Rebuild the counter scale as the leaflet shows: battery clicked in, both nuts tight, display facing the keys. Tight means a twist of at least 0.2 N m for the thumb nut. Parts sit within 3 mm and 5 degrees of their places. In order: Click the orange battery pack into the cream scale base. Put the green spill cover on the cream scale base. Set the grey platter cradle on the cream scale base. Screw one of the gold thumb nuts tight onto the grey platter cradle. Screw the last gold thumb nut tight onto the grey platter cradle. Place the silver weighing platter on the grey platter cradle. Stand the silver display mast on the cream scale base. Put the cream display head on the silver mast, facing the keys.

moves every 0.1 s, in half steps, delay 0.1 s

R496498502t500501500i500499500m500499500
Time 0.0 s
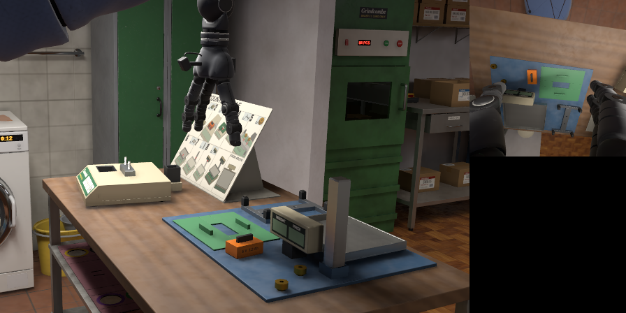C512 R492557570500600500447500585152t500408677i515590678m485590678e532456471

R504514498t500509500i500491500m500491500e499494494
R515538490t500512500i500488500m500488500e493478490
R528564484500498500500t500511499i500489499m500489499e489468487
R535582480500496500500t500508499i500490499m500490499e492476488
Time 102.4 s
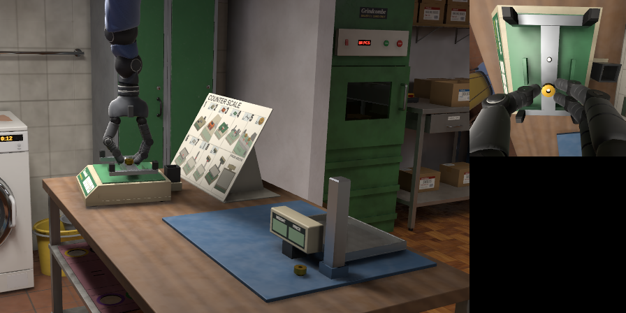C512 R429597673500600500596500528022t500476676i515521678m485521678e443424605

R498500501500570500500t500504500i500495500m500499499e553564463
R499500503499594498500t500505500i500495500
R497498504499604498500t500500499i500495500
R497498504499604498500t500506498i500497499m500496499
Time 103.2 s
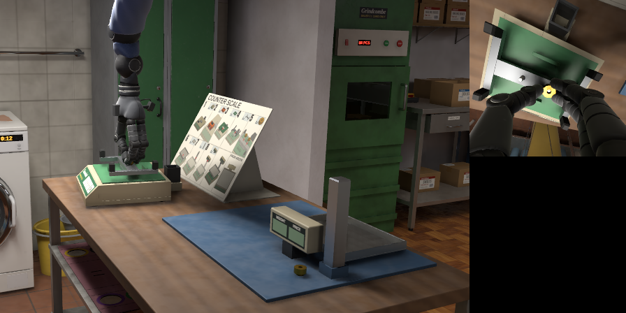C512 R430597674500600500547500412012t500481676i515513677m485518678e461448590

R500498500499604498500i500486494
R500498500499604498500
R499498498499604498500
R499498498501604497500
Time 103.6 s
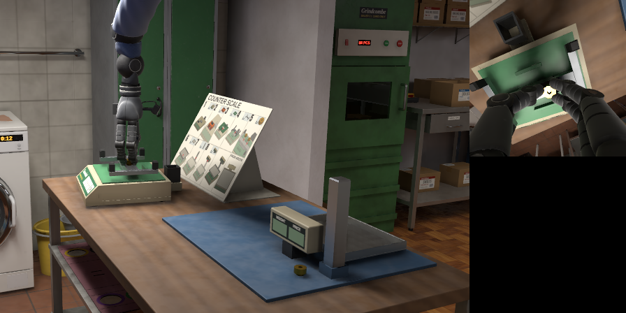C512 R430597674500600499482499402011t500482676i515512677m485518678e464456587

R499498498501604497500e512544483
R499498498500602500500
R499498498500594500500
R497498499499578498500
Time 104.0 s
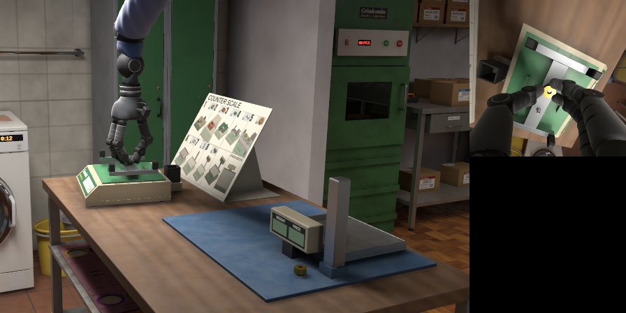C512 R431597673500600500419500442011t500482676i515513677m485518678e467465582

R497498499499564498500m500478491e498504505
R498498501499558498500
R498498501499558498500
R497498499500558500500
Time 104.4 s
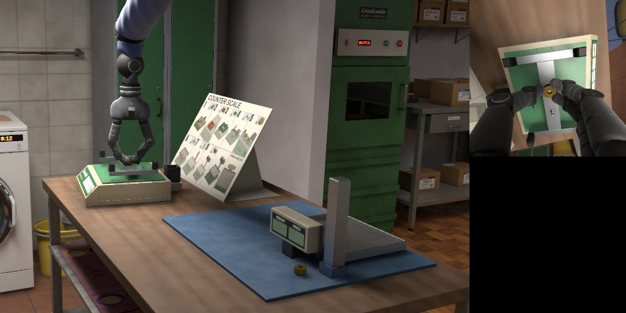C512 R431597673500600500400500490011t500482676i515513677m485518678e468469581

R497498499500558500500
R497498499499558498500e499516498
R498498501499558498500e496488511
R496498502499558498500e496482509
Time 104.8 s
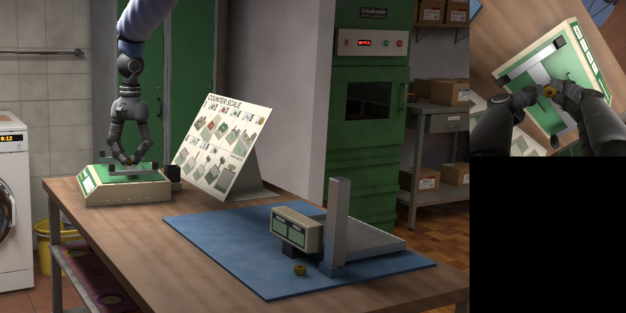C512 R430597672500600500406500533011t500482676i515513677m485519678e469474579

R496496500499558498500
R498498501499558498500
R498498501499558498500e501510497
R496498502500558500500e499502503
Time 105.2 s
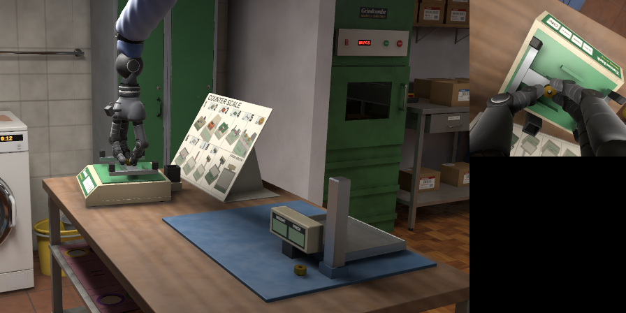C512 R430597672500600499429500570011t500482676i515513677m485518678e468473579

R496498502500560500500e498494505
R496498502499560498500e496480509
R496498502499558498500
R496498502499558498500e498512501
